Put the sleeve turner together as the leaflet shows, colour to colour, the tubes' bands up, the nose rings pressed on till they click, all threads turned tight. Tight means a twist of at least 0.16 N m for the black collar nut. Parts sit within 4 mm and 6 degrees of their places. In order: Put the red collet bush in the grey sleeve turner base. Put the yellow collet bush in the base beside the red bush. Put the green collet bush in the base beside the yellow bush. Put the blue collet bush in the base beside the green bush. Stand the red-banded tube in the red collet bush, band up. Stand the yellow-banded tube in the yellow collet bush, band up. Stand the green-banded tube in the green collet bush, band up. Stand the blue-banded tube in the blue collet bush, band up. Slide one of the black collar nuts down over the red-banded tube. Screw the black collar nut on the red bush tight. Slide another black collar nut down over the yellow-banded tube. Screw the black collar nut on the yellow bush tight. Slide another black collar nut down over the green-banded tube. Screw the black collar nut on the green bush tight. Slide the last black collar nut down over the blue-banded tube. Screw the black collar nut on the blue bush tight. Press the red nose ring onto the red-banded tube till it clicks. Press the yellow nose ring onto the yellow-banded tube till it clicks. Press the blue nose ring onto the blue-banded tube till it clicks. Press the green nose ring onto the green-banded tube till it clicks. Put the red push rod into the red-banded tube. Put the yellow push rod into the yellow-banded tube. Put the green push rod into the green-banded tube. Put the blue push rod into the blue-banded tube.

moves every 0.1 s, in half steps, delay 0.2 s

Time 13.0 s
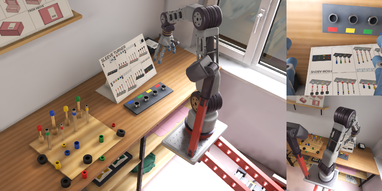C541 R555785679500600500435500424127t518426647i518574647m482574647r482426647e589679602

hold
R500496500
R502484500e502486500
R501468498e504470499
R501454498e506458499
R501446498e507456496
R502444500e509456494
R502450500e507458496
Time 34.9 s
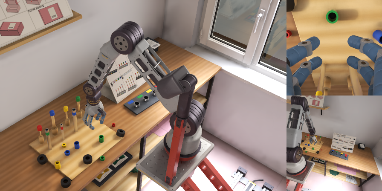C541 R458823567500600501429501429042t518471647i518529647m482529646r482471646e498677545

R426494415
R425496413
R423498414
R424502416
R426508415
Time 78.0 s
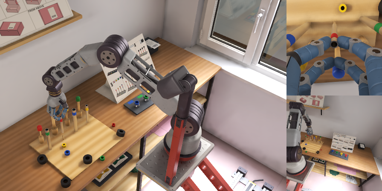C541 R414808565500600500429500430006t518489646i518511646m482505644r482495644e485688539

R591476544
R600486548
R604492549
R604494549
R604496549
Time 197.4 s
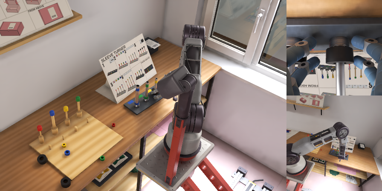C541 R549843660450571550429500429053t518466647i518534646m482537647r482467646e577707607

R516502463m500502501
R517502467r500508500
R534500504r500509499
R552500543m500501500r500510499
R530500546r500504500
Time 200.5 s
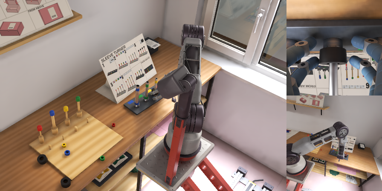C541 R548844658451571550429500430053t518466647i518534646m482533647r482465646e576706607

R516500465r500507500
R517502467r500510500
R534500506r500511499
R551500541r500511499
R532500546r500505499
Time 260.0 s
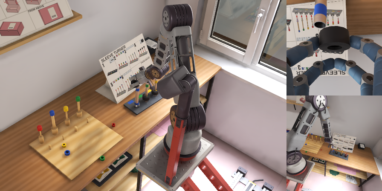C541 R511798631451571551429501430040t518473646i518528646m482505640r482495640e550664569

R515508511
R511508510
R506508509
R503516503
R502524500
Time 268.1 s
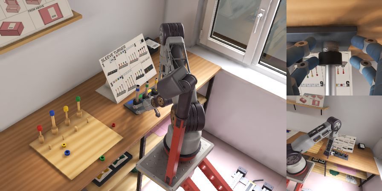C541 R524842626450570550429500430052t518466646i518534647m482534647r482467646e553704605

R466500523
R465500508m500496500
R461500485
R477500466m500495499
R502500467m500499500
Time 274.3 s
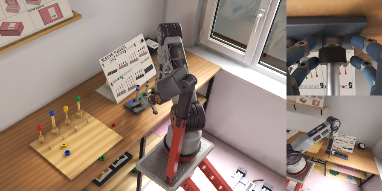C541 R518843629450570550429500430052t518466646i518534647m482534646r482464647e547704604

R518500473m500501500r500510499
R540502511r500511499
R550502545r500510499
R522500542r500502500
R483500523r500498500
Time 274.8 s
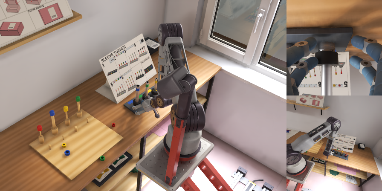C541 R523843624450571550429500430052t518466646i518534647m482534647r482466646e551705605

R465500519m500498500r500497501
R465500517m500497500
R465498498
R467500475m500494500r500499500
R489500464m500497500
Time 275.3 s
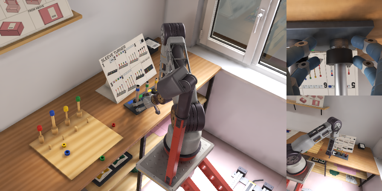C541 R522843631450570550429500429052t518466646i518534647m482538647r482467647e551704605

R508502465m500499500
R515502461m500501500r500508499
R518502473r500510499
R540500511r500511499
R550500545r500510499
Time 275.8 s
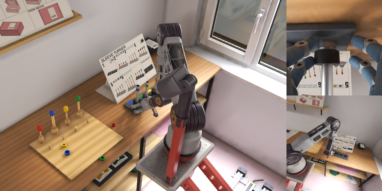C541 R520843624450570551429500430052t518466646i518534647m482533647r482459647e548705604

R523500544r500503500
R485500522r500498500
R465500519
R465500517m500497500
R462500497m500495500
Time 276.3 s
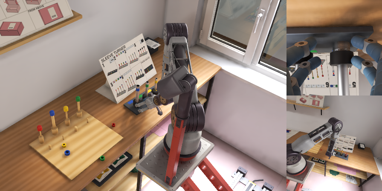C541 R525843629450571550429500429052t518466646i518534647m482537647r482469646e555704605

R467500475m500494500
R489500464m500497500
R510500465m500500499
R515502461m500501500r500507500
R518502473r500510499
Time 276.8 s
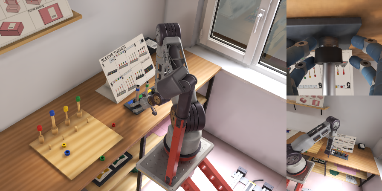C541 R519843627450570551429500430052t518466646i518534647m482533647r482459647e547705604

R540500513r500511499
R550500545r500510499
R522500542r500503500
R483500523r500498500
R465500519
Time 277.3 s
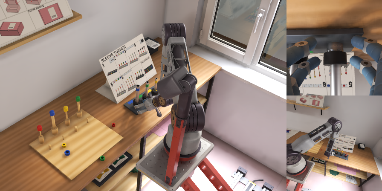C541 R526843627450570551429500430052t518466646i518534647m482534647r482469646e555705606

R465500519m500497500
R464500496
R467500475m500494499
R489500464
R510500465m500499500r500502500
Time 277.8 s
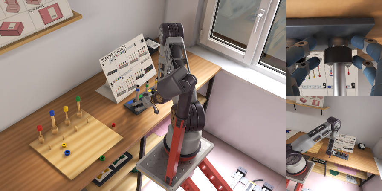C541 R520843631450570550429500430052t518466646i518534647m482536647r482467646e549704605

R515502461m500501500r500507500
R516502473r500509499
R538502513r500511499
R550500544r500510499
R522500542r500503500
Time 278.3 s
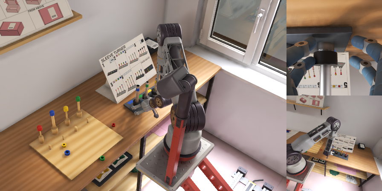C541 R520843623450571550429500430052t518466646i518534647m482533646r482461647e548705605

R485500522r500498500
R467500518
R467498518
R463500499m500496500
R467500475m500495500
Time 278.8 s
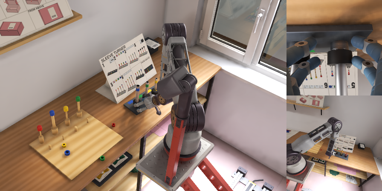C541 R523844630450571550429500429052t518466646i518534647m482537646r482467646e553705605

R489500464
R510500465m500499500r500502500
R515502461r500508500
R518502473m500501500r500509500
R540500513r500511499
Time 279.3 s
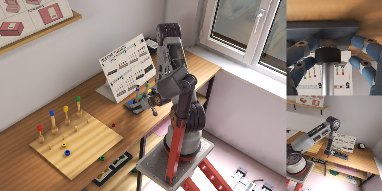C541 R519843626450571550429500430052t518466646i518534647m482533646r482459647e547705604

R550500545r500510499
R522500542r500503499
R483500523r500498500
R465500519m500498500
R469500518
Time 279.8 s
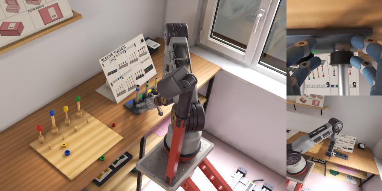C541 R526844629450570550429500430052t518466646i518534647m482536646r482469646e556705606

R478500503m500495500
R487500487m500494500
R494500485m500495500
R496500493m500499500
Rm500501500
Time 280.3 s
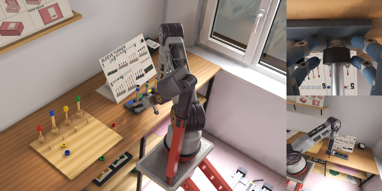C541 R520844630450571550429500430052t518466646i518534647m482534646r482467646e550705605

hold
hold
R491500498
R482500492
R486500485
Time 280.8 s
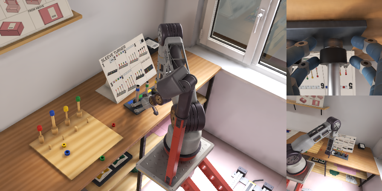C541 R520844629450571550429500430052t518466646i518534647m482534647r482467646e549705605

R505500476r500503500
R515500468r500507500
R513500462r500510499
R526502490r500511499
R549502533r500512499
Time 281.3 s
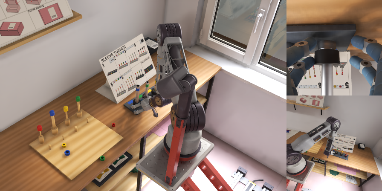C541 R520843624450570551429500430052t518466646i518534647m482534647r482459647e548705605

R540500548
R504500532r500501500
R471500517r500497500
R466500523
R472500513m500497500
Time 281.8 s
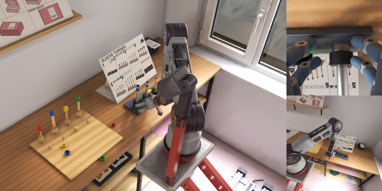C541 R525844629450571550429499429052t518466646i518534647m482536646r482470646e555705606

R482498494t500499500i500501500r500497500
R487494487498492500500m500495500
R485488499500480500500m500499500
R485482514500472500500
R483480516500466500500m500501500
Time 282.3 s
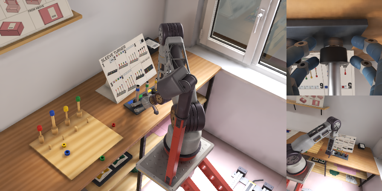C541 R519843630448571548432499427053t518465646i518534647m482534647r482465646e550704605

R485482516500468500500
R489484513500472500500
R494490508500482500500
hold
R498500500
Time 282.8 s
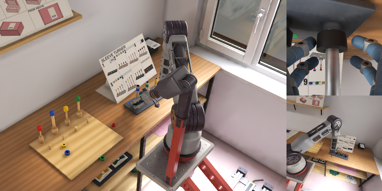C541 R515838633437570533453500412054t518465646i518535647m482535647r482465646e554700603

Ri500499500m500499500
Rt500504500i500496500m500496500r500504500
Rt500507500i500492500m500492500r500507500
Rt500510500i500490500m500490500r500510500
Rt500499500i500490500m500490500r500511500
Rt500508498i500489497m500490497r500510498
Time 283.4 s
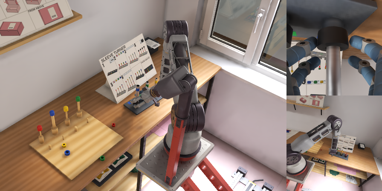C541 R515838633437570533454500411046t518469647i518530647m482530647r482469646e555700603

Rt500520493i500474490m500477490r500523491
Rt500532487i500461480m500466481r500533482
Rt500532487i500461480m500472485r500528485
R500500500500504500500t500535486i500457478m500481491r500519491
R500500500500510500500m500483492r500518492
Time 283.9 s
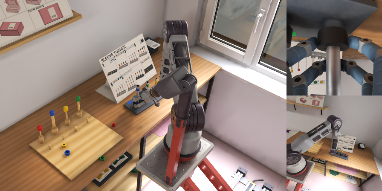C541 R515838633437570533454500411040t518470646i518526646m482505638r482494638e555700603

R500500498500520500500r500518491
R500500498498528500500m500482490
R498498499500536500500
R500498498500540500500
R500500498500540498500
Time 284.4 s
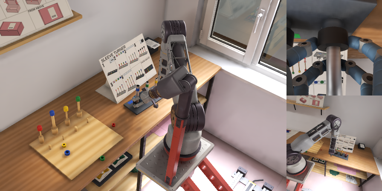C541 R515838634442570541442499419040t517471646i518526646m482504639r482494640e552700602

R500500500500542500500
R500498498500540500500
R500498498500540500500
R500498500500536500500
R497498503500532500500
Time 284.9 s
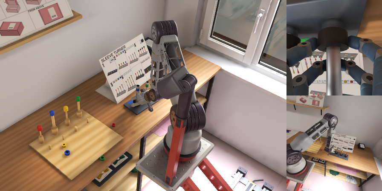C541 R516839634459571557419499442040t517470646i518526646m482504639r482494640e541699600

R497498503500522500500
hold
Ri499459480m500482489r500519489
hold
hold
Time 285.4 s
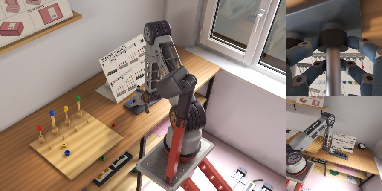C541 R516839633470571563410500457038t517471646i518525645m482504639r482494640e533699597

hold
Rt501523493i499472490m500488494r500513494
Rt500506499i500493499m500497499r500503499
Rt500499500i500500501m500501500r500500499
R498498507r500500499
Ri500500499r500500499
Rt500500499i500500499m500500499r500499500
Rt500497499i500502499m500503500r500497500
Rt501492500i500506501m500514504r500487504
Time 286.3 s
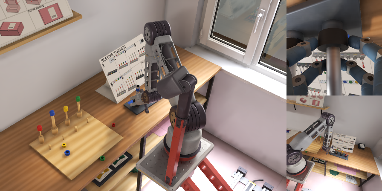C541 R516838634470571563409499458044t517469647i518528646m482506640r482492640e533699597

Rt501490500i500511501m500523506r500478505
Rt501494501i500508501m500524506r500478505
Rt500499500i500503500m500517503r500484502
Rt500502500i500499500m500510501r500491501
R501496496t500503500
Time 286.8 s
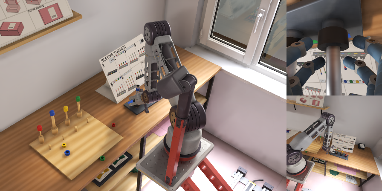C541 R516838634470571564409499458063t518459646i518537647m482526645r482473645e533699597

R506484484t500503500
R513466470
R522448454r500499500
R516440440498500499500t500502500i500498500m500498500r500502500
R489452431486496495500t500505500i500494500m500494500r500506500
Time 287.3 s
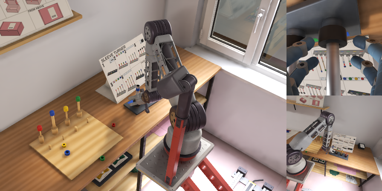C541 R517835631470571564409499458058t518463647i518537647m482536646r482465646e534696595

R459470432473490492500t500509500i500491500m500491500r500509500
R441488444466488488500t500510500i500494500m500495500r500505500
R438500455465488484500t500505500i500495500m500495500r500505500
R436506464467488481500t500501500i500498500m500499500r500501500
R439508468466488479500t500508498i500486497m500486497r500514497
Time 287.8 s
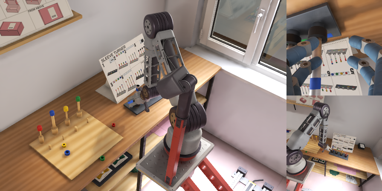C541 R513825615471581551411497454043t518471647i518530647m482529646r482471646e531680581

R440510471466488479500t500502500i500498500m500499500r500501500
R440512471466488477500t500504499i500495499m500495499r500505499
R439514469468490477500t500497501i500504501m500504501r500496501
R437520468470490476500
R434526467472490478500r500497501
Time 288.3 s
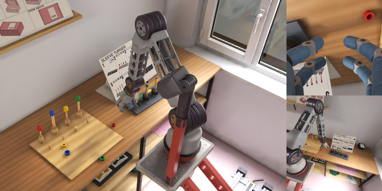C541 R497828606483596523416498446030t518477646i518523646m482523646r482478646e522676572

R437530468475490481500
R448534473485494487500
R465534482492498494500
R481530488
R491520496
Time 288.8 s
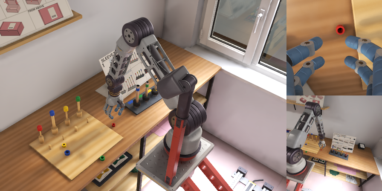C541 R483835598499600501420500440034t518475647i518525646m482525646r482475646e508685570

R498510499
hold
hold
hold
R502518501
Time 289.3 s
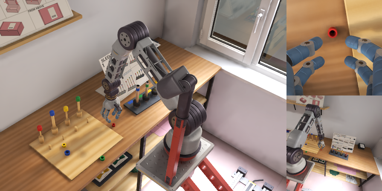C541 R480839596500600500420500440034t518475647i518525646m482525646r482475646e505689571

R503536503
R503548503
R502546501500498500500t500502500i500499500m500499500r500501500
R502538500t500501500m500500501
R500526500t500505499i500493499m500494499r500507499
